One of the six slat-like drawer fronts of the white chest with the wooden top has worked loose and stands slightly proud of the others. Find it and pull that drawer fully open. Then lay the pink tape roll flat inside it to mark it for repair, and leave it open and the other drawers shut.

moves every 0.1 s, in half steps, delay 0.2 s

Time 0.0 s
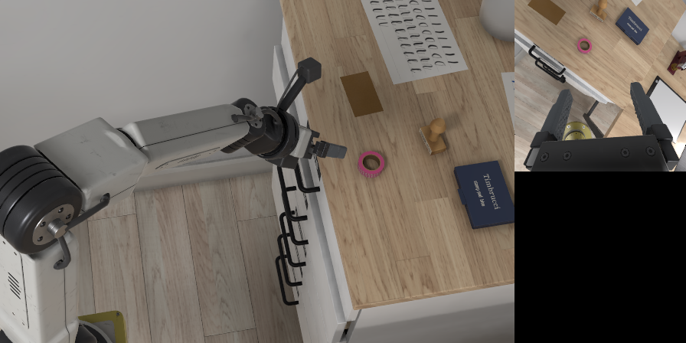C562 R524755395560574530573463443068

hold
R494510503498498500500
R485528508494496497495
R474548511493496495500
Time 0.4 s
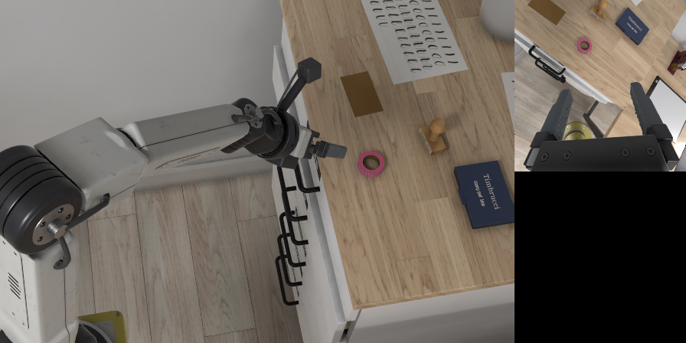C562 R524755395560574530573463443068

R466562514491494493500
R459572519487492492496
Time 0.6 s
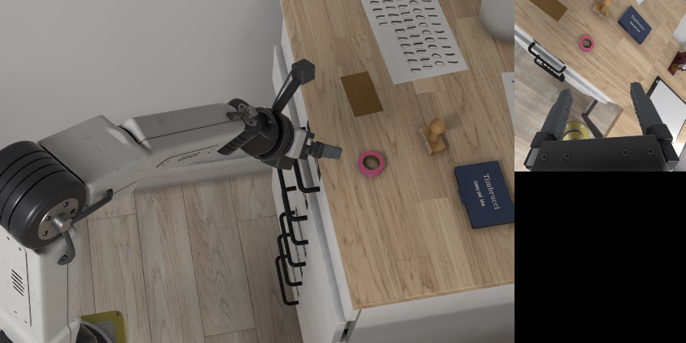C562 R522759396561574529574460446063

R455584523485490492500
R455594525483490492496
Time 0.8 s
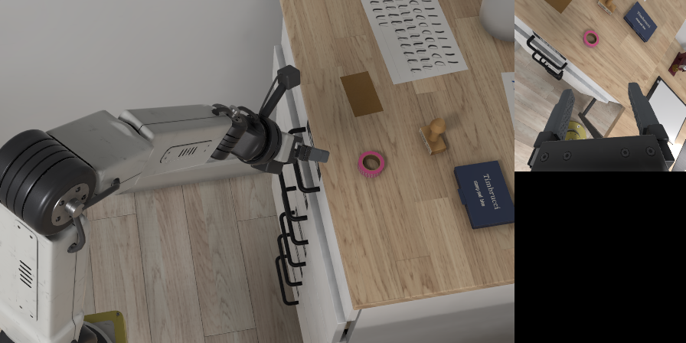C562 R518766398562573527574456449059

R456600527483488492500
R460600529483488490497
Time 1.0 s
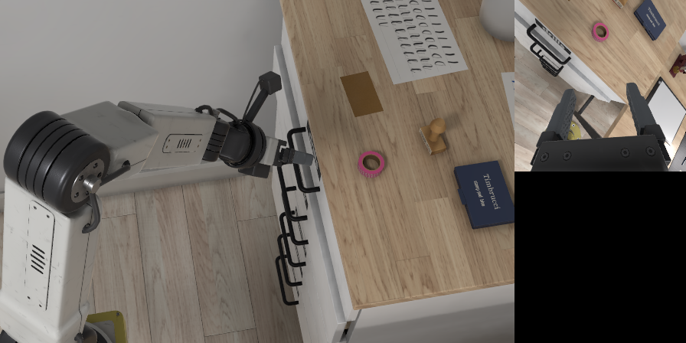C562 R514776400563573525574451455055

R464602530483488490500
R468602530483488490495
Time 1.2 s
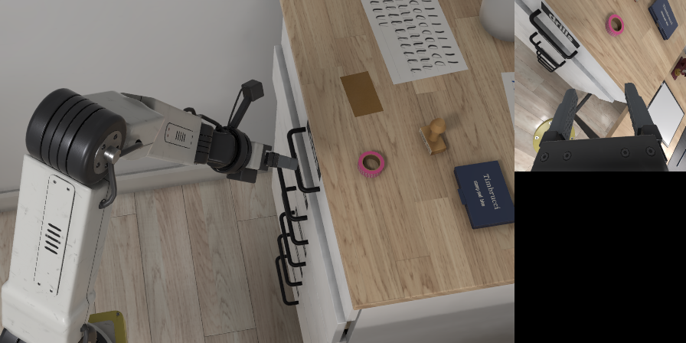C562 R509786403565573523575446461052

R472604531481488490500
R478604533481488490496
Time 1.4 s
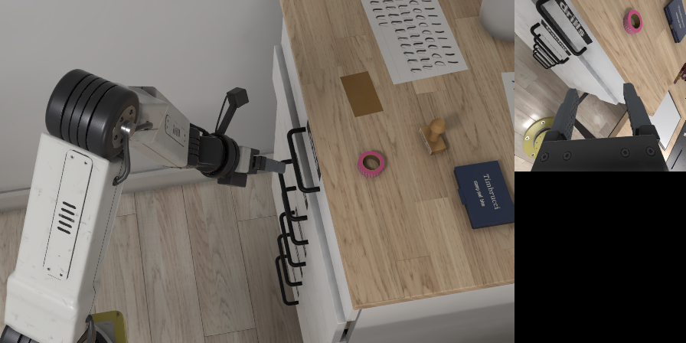C562 R506797407567571522574441468047

R484606534481488490500
R489606537483488492496
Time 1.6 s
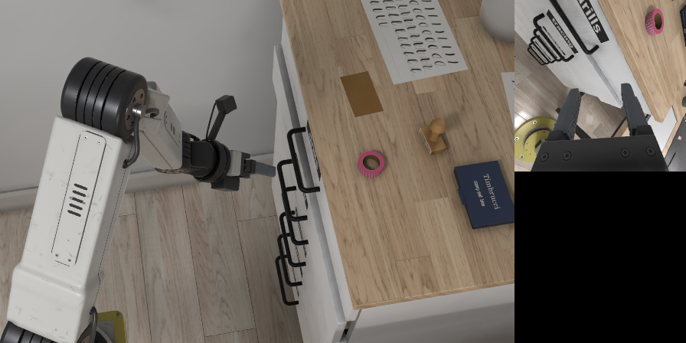C562 R503808410569570520573436476043

R495606538483488492500
R501604536483488490496
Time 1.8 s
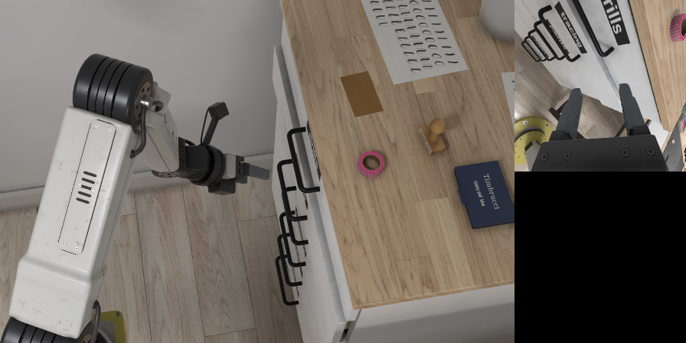C562 R501820414571569518571432483039

R507604537483488490500
R511602540483488490496
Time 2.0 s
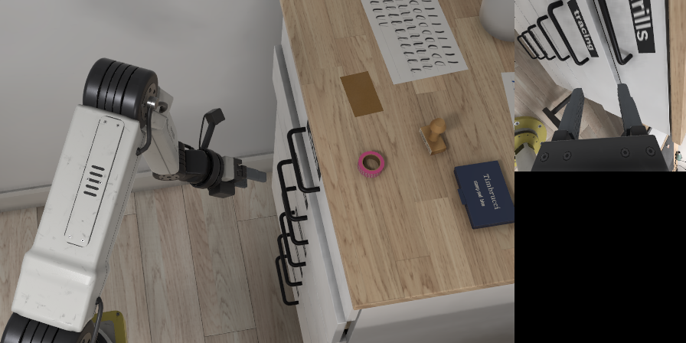C562 R501831418572567516569428491035

R517596538483490492500
R518588534485490492500
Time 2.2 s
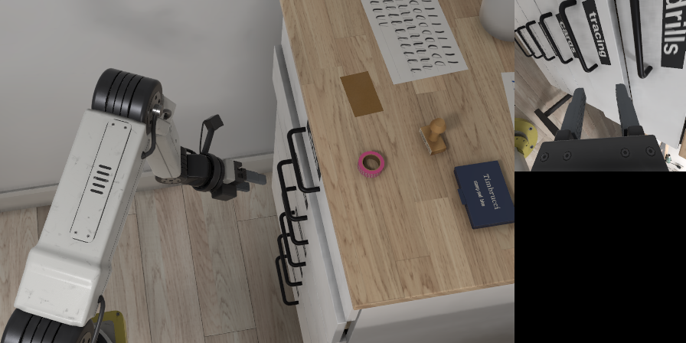C562 R502842422574566515567425498031

R515566526489492495500
R510544519492494497500
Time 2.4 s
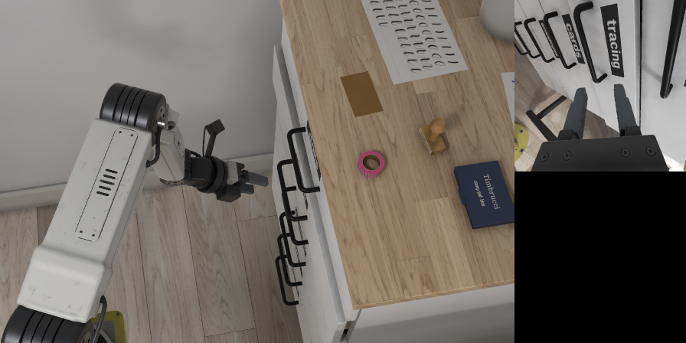C562 R504852426576564514564423505031

R507520511
R502506502
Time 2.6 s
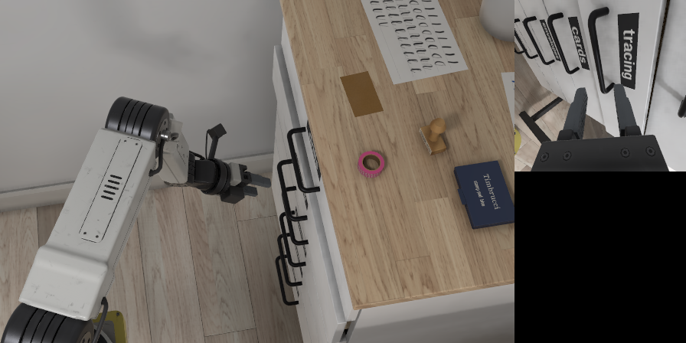C562 R505858428576563513562422510031

hold
hold
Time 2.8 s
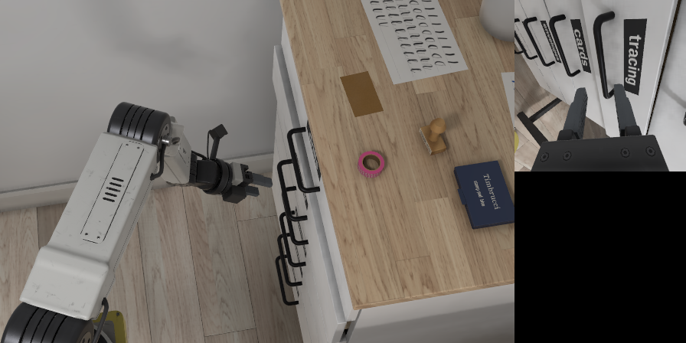C562 R506860429577563513562422511031

R516512504
R533524506
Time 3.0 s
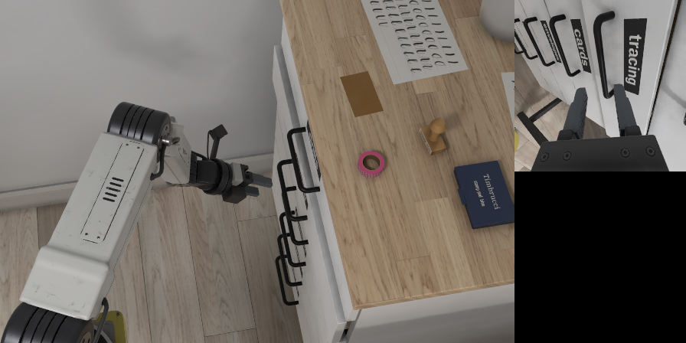C562 R506860429576563513562422511031

R547534508
R549536510
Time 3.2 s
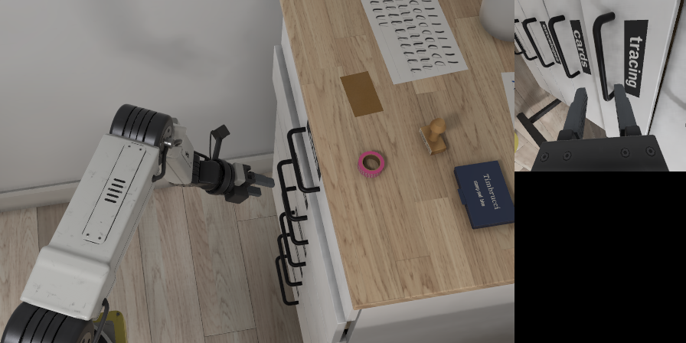C562 R508862430576563513562422511031

R543532509
R532524506
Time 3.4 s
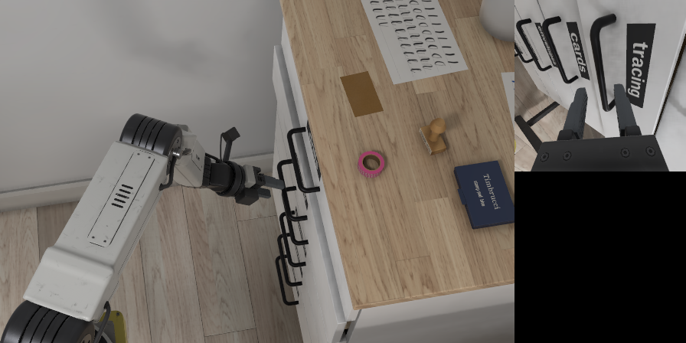C562 R513865431576563513562422511031

R516512504
R506504501
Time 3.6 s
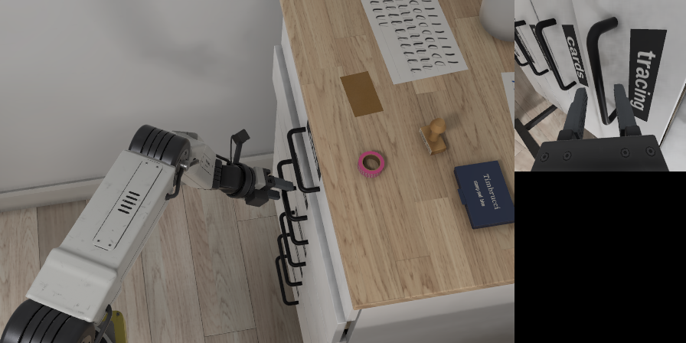C562 R518869432576563513562422511031

hold
R500500500500500498469
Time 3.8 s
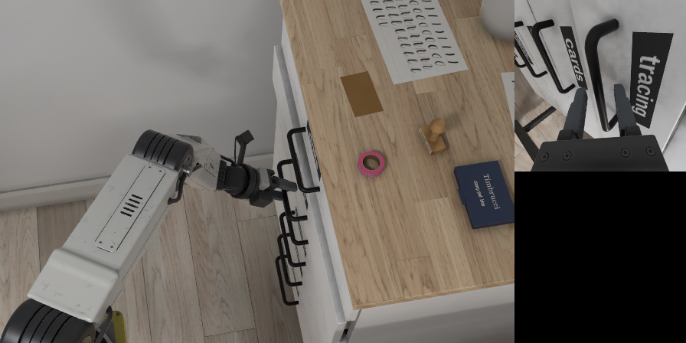C562 R519870432576563513562422511031

hold
hold
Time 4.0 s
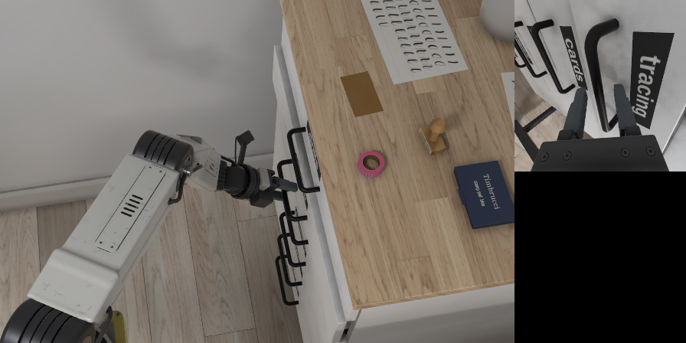C562 R519870432576563513562422511031

hold
R496500500
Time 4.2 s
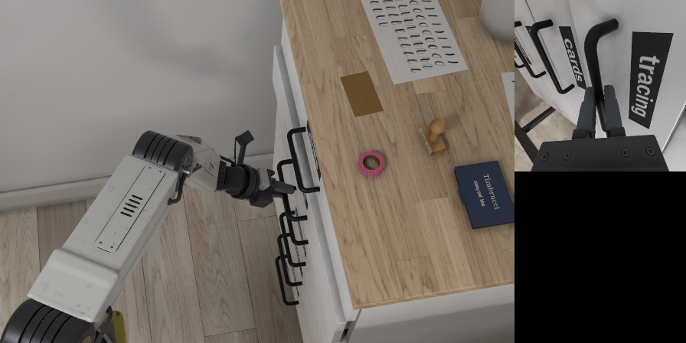C562 R519870432577562513561422511010

R482500498
R462500495
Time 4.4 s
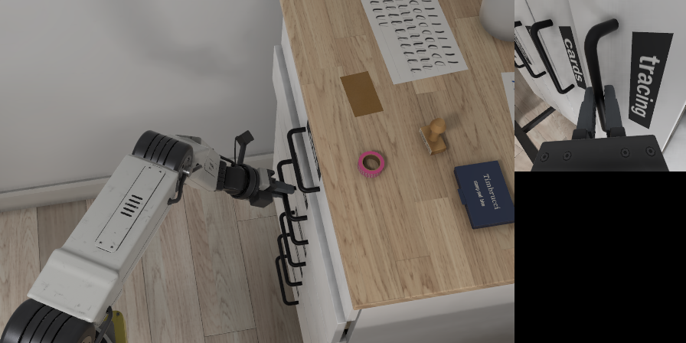C562 R519870432577562513561422511010

R439500490
R419500486
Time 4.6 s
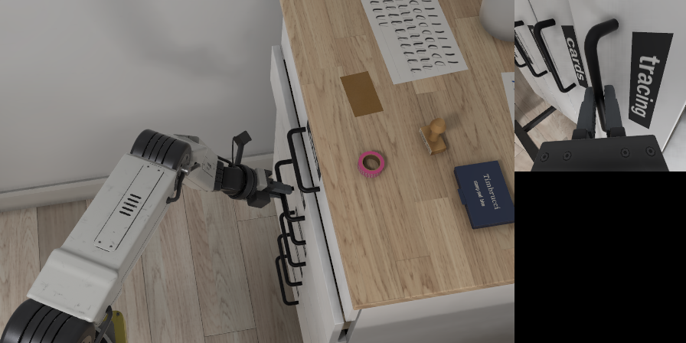C562 R517870431577562513561422511010

R401500484
R393502483
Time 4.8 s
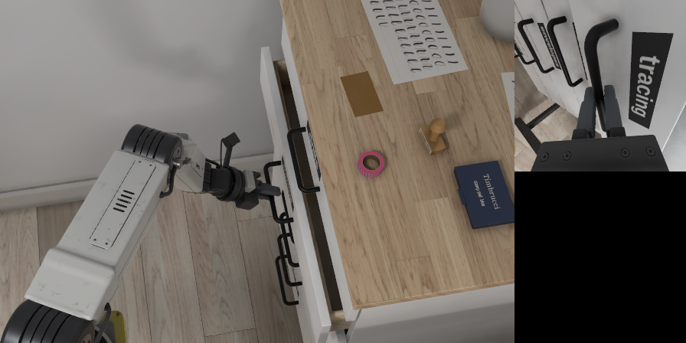C562 R510870430577562514561422511010

R389502482
R389502482
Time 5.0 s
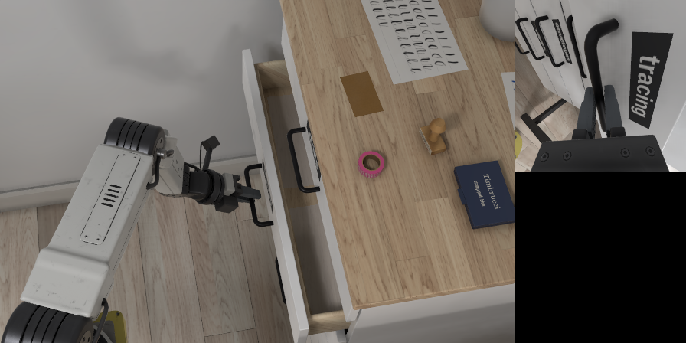C562 R499870428577562514561422511010

R387502482
R387502482
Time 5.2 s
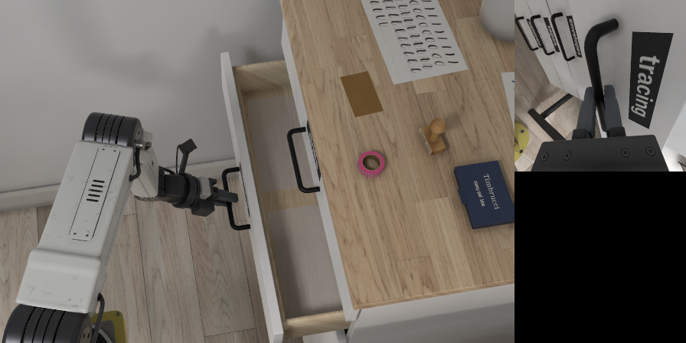C562 R488870426577562513561422511010

R389502482
R389502482
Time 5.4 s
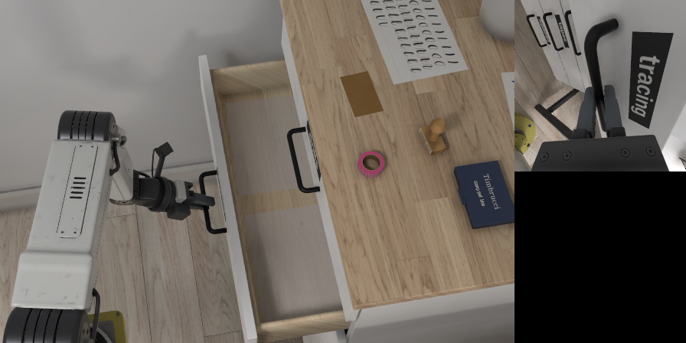C562 R476870424577562513561422511010

R391502482
R395502483
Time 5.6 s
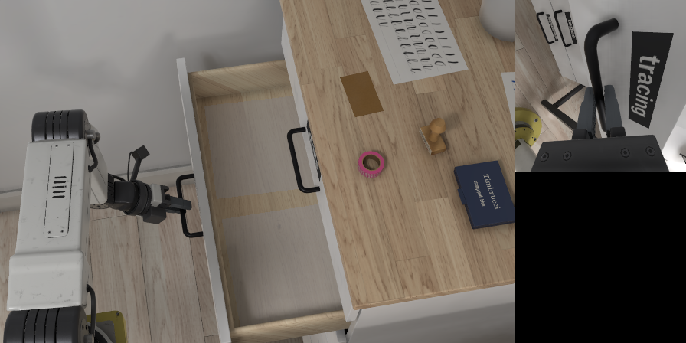C562 R465870422577562513561422511010

R411502487
R427502489
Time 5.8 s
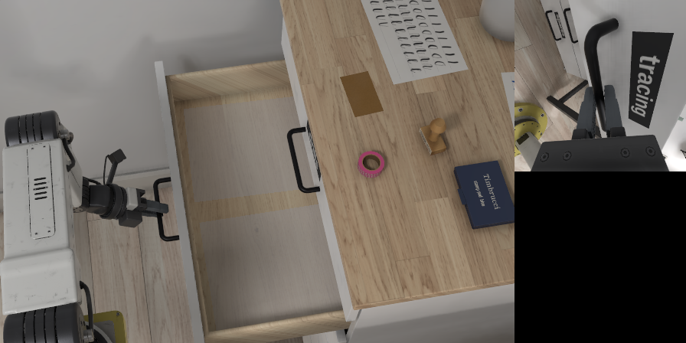C562 R454870420577562513561422511010

R446502493
R458502495
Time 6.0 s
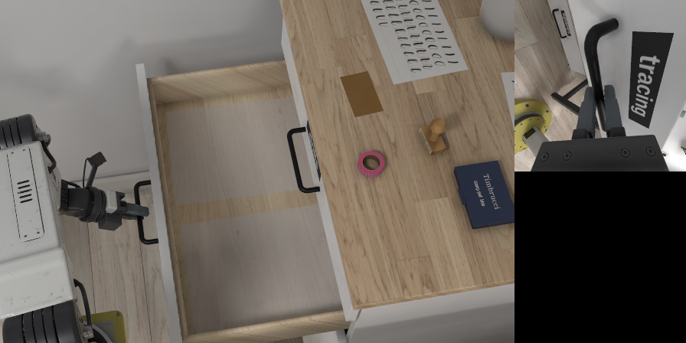C562 R445870418577562513561422511010

R466502496
R470502496
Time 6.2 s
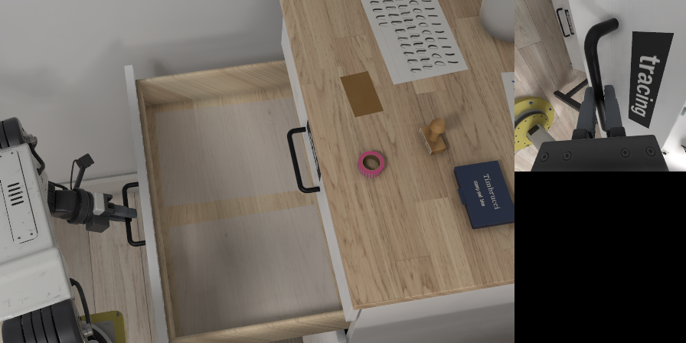C562 R440870417577562513561422511010

R482502500
hold
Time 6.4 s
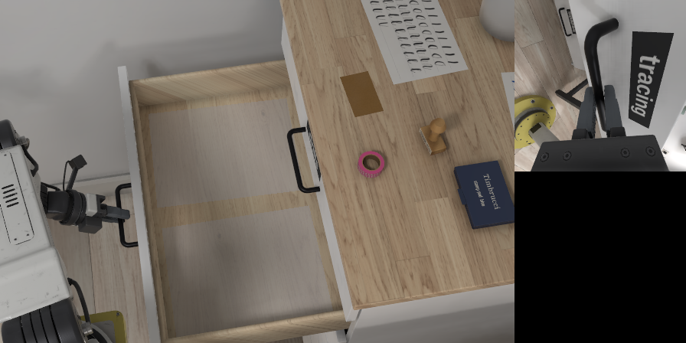C562 R437870417577562513561422511010

hold
R488502500501498504518
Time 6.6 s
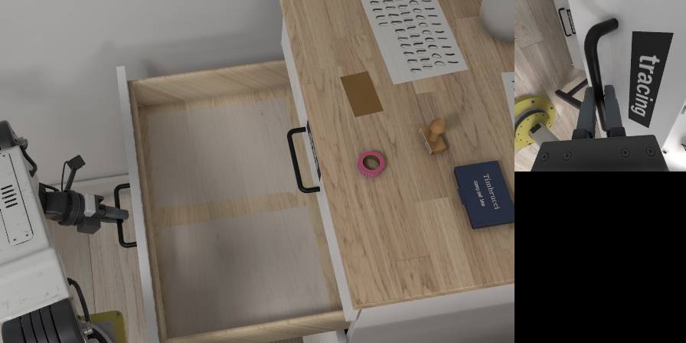C562 R437870417578562513561421511010

hold
hold
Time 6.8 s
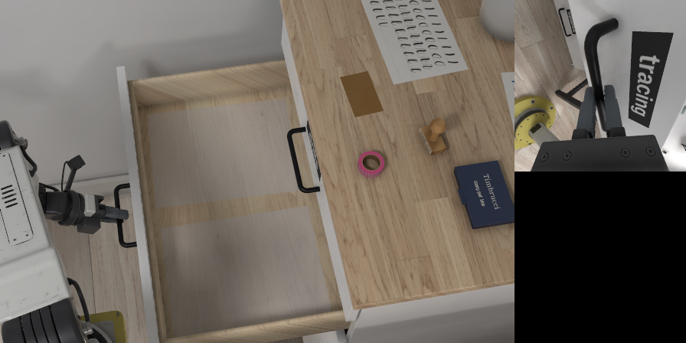C562 R437870417578562513561421511010

R498500500
R492492499
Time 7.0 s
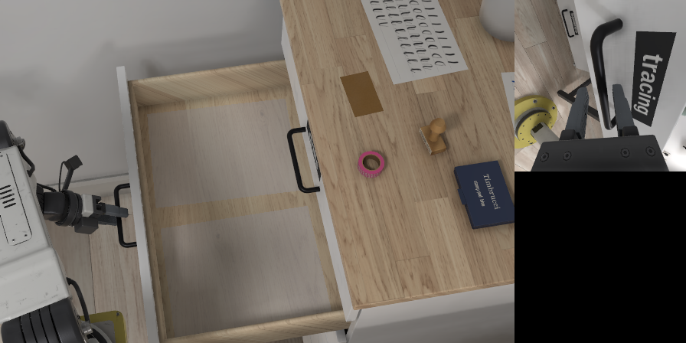C562 R435870417577563514562422511028

R480480496
R472458495502502500503
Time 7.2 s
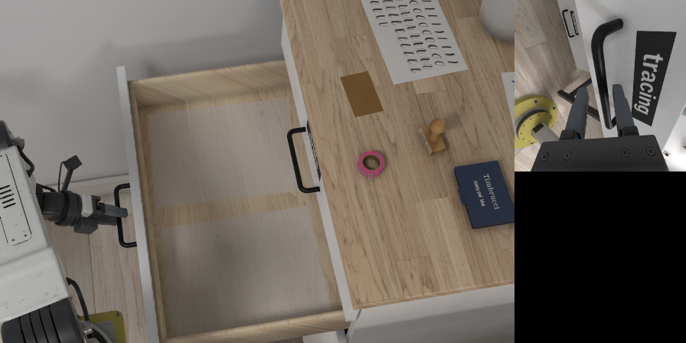C562 R435870417576563514562422511028

R469434492508506501500
R479414491514510504503
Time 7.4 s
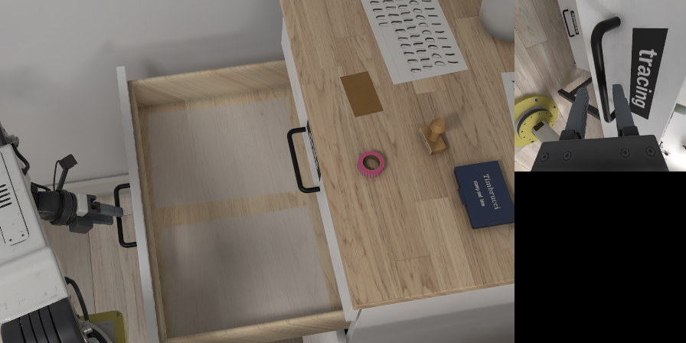C562 R432867416576563514562422511028

R499402490521514507500
R521398491525516507504
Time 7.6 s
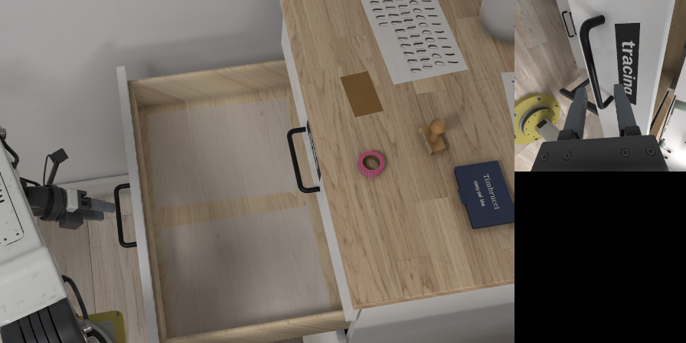C562 R429859415576563515563422507034

R535400490527518507500
R547406494527518507504
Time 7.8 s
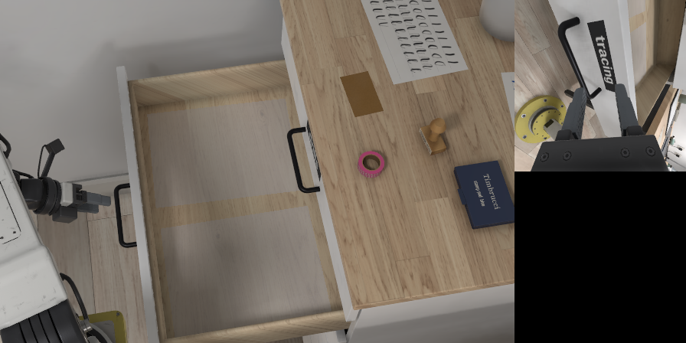C562 R430848414575564516565424497038

R563414496527518507500
R577426498525518507503
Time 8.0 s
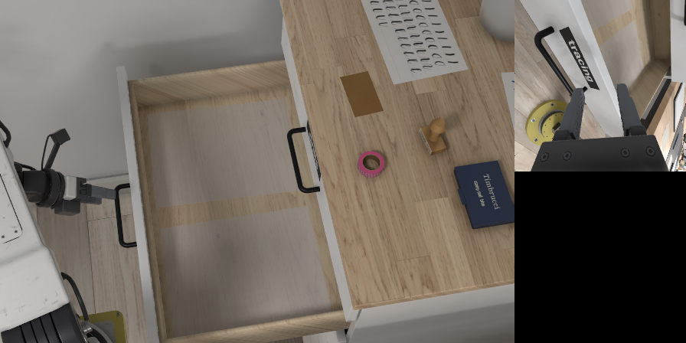C562 R434838413574564518567427485042

R587436499523516507500
R593446501524514505500
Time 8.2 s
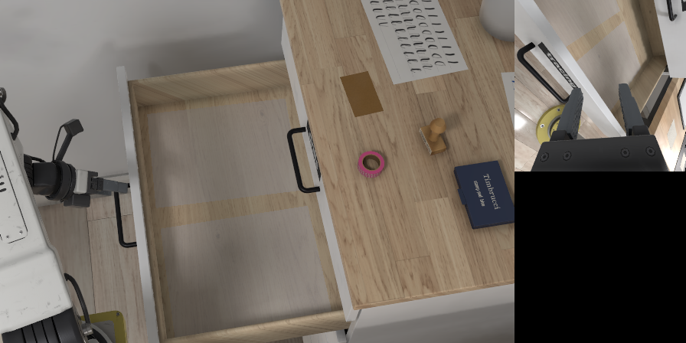C562 R441829413574565519568431473045

R598452502522514505500
R600456502520514504505
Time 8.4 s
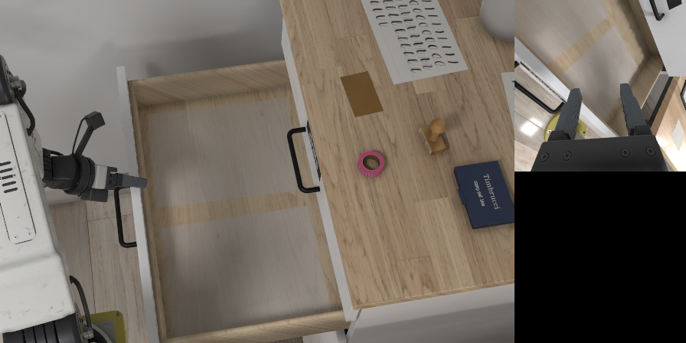C562 R451822413573565521568436464045

R600460502520512504500
R600464502520512504504
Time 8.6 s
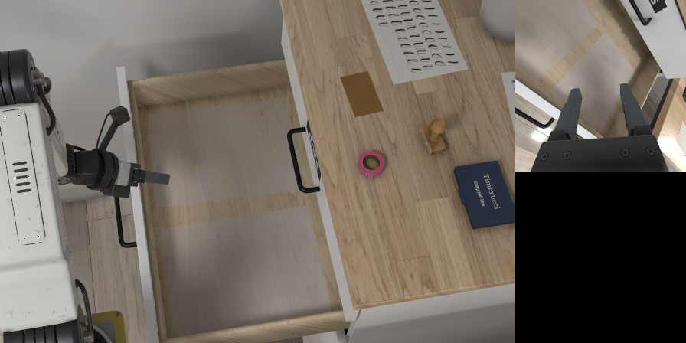C562 R461818413573565522567440456049

R602464503519512506500
R602464503521514507500
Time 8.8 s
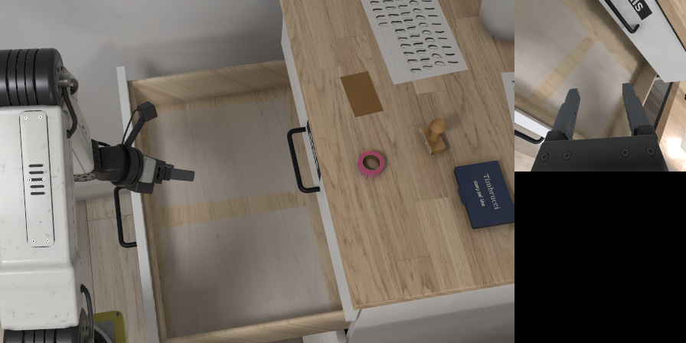C562 R472813414573565524566445448054

R602464503522514505500
R604466503522514505505
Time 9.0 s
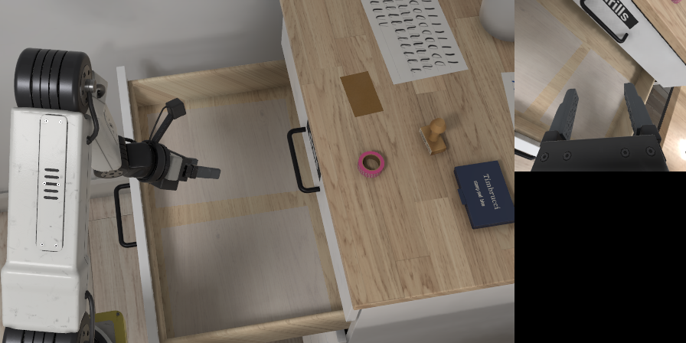C562 R483810414572565525565451442054

R606470503522514505500
R607474501523514507503
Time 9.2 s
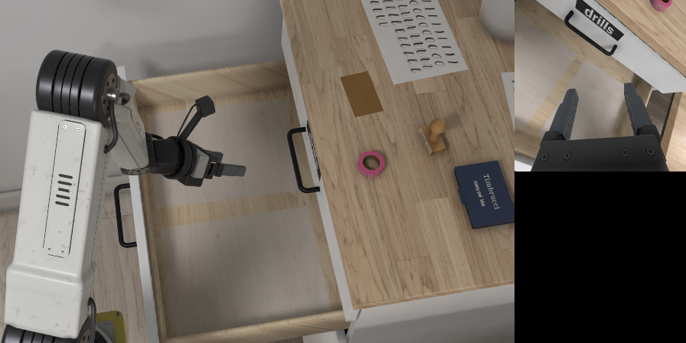C562 R494806414572564526562457435058

R605480501525516507500
R607484499527518507503
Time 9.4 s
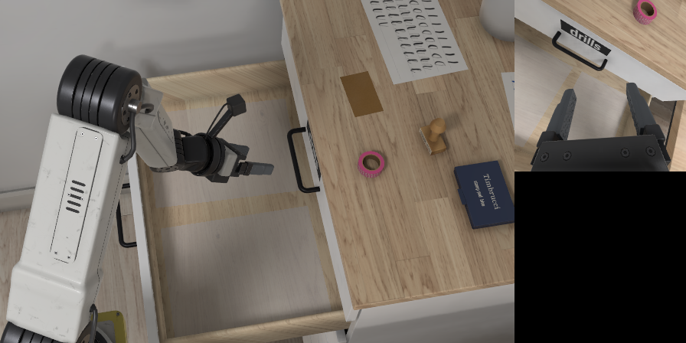C562 R505803414572564528559464428062

R607490499529518508500
R603494499529518508500
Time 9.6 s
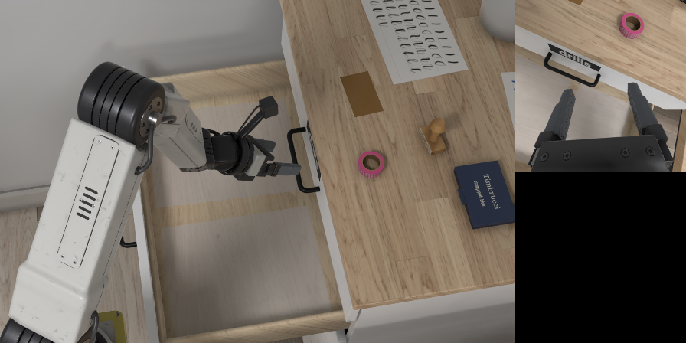C562 R516801414572563529556473422065

R595498498527518507500
R579500498523514507503
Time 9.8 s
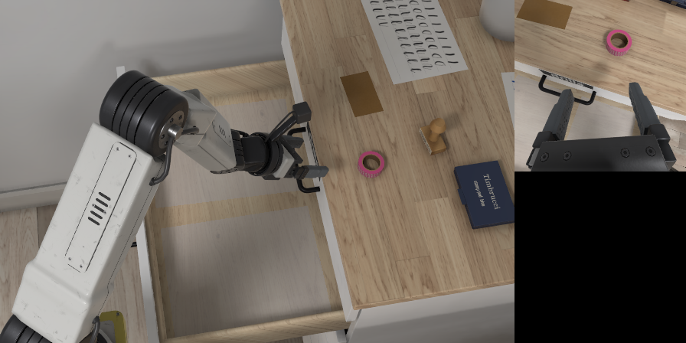C562 R528800414572562531551483416065

R557502499518510504500
R532502500512506503500
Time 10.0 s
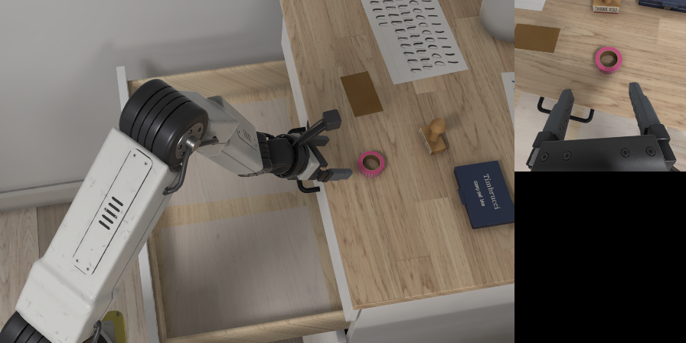C562 R538800414572561532546493411068

R514502500
hold
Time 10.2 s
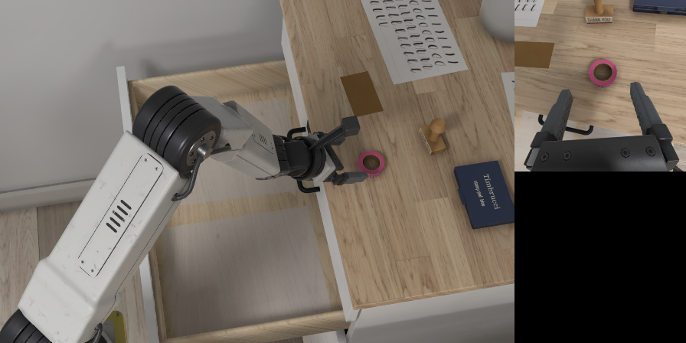C562 R543800414572560534543499410068

hold
hold
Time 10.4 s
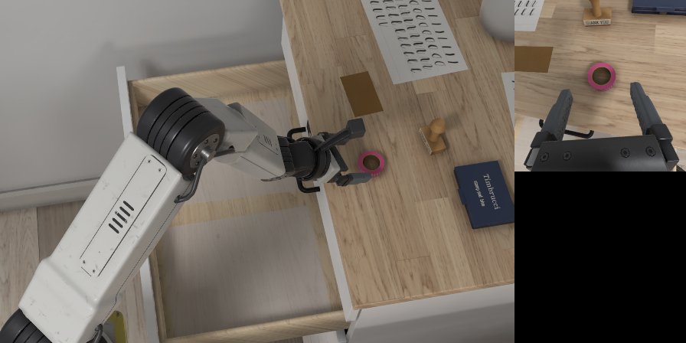C562 R544800414572560534542500409068

hold
R509512505
